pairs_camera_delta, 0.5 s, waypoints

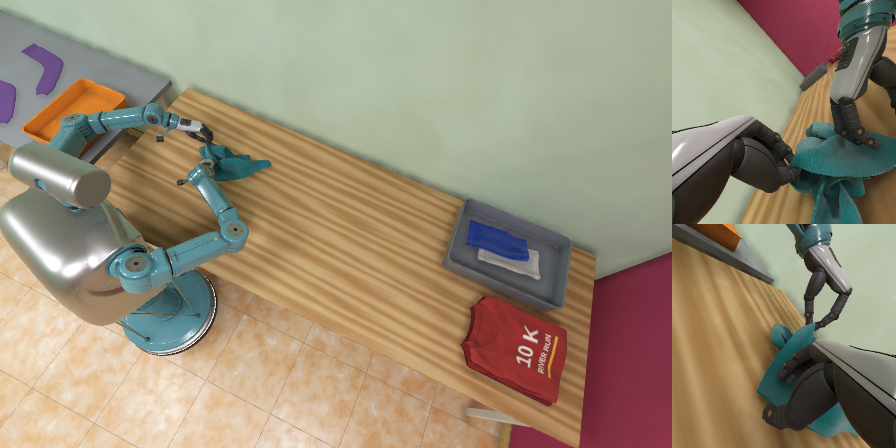R -541 -204 1457, -9 36 93, -5 -93 36, 44, tips 15 17 124, 21 76 126, 4 76 125. L -555 -361 1459, 35 40 85, -94 18 30, 0, tips 15 -38 124, 23 -52 124, 5 -52 126. Base. Camera 1296, 8 -44 -90

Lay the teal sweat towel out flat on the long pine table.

R: position x=-3 y=-3 z=+14 rotation rx=-2.4 ry=-1.2 rz=-3.1 grip=+1 thumb thumb_x=+0 thumb_y=+0 thumb_z=+0 index index_x=+0 index_y=+1 index_z=+0 middle middle_x=+0 middle_y=+0 middle_z=+0 | L: position x=+0 y=+0 z=+0 thumb thumb_x=+3 thumb_y=-27 thumb_z=-12 index index_x=-3 index_y=+14 index_z=-7 middle middle_x=+0 middle_y=+11 middle_z=-6 | base forward=+0 left=+0 turn_left=+0.0
